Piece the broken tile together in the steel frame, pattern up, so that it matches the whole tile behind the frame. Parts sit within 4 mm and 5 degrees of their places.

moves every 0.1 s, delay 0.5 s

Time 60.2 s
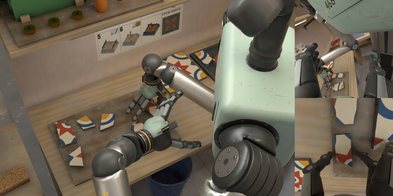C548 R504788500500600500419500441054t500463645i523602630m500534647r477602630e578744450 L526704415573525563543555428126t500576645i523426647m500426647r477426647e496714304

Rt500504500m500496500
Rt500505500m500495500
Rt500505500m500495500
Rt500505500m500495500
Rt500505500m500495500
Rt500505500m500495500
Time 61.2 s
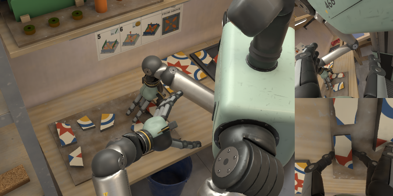C548 R504789500500600500419500441042t500468645i523602630m500529647r477602630e578744450 L526704415573525563543555428126t500576645i523426647m500426647r477426647e496714304

R501497500t500509498i500494505r500494505
R501492500t500510497i500495504m500486496r500495504
R501486500i500496503r500496503
R501483499i500497502
R503482501
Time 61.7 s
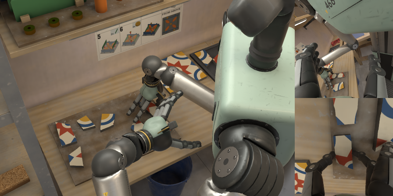C548 R504789500500600500419500441040t500470645i523596635m500527647r477596635e578744450 L526704415573525563543555428126t500576645i523426647m500426647r477426647e496714304

R508484505500501500500
R519486513t500509498i500498501r500499501
R534489523500501500500
R544493531500502500500i500497502e507498496
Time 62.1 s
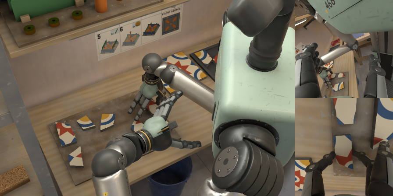C548 R504784500500600500419500441039t500470645i523591639m500527647r477591639e577744450 L526704415573525563543555428126t500576645i523426647m500426647r477426647e496714304

R548497533i500496502e510499501
R549498535500502500500e511500506
R548498535e505500506
R548499536501502500500i500497501
